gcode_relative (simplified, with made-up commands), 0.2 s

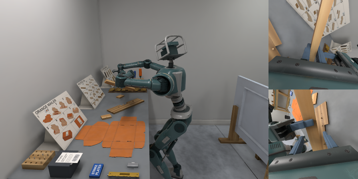R 535 -44 224, -38 65 -66, 76 -19 -62, 64. L 541 15 214, 76 -19 -62, 38 -65 66, 19. Base. Camera -249 1439 656, 38 -88 -29, -92 -39 -3

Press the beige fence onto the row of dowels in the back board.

T1 G91 G1 X6.1 Y-30.1 Z14.4 A-3.7 B-3.7 C1.5 S39.7
T2 G91 G1 X-6.9 Y2.7 Z-7.0 A0.0 B3.2 C1.0 S0.2
